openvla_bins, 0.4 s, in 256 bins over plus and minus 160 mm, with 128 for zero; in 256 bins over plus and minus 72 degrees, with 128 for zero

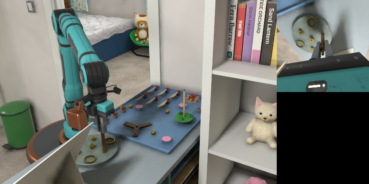R -137 139 1129, 6 91 42, 78 22 -59, 14. Camera 1494, -6 -91 -42

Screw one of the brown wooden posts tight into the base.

128 128 128 133 205 164 0
